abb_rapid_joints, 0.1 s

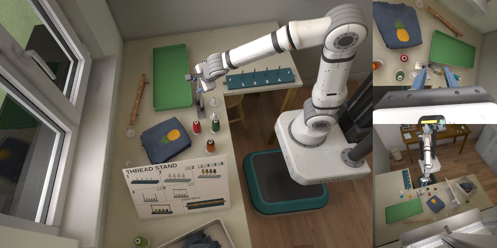R joints 17 6 116 -29 34 -14, 530 -203 1092, 35 -39 -86, 22 -85 47, 44. Torso joints 481. Base. Camera 556 485 1907, 4 -52 -85, -99 10 -11
MoveAbsJ [16.5,5.6,116.4,-28.8,34.2,-14.0], vmax, fine, tool0;
g_MoveTo 44.3;
Set_torso [481.3];
Set_base [0.0,0.0,0.0];

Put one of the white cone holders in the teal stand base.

MoveAbsJ [14.8,11.1,108.1,-14.9,36.0,-11.2], vmax, fine, tool0;
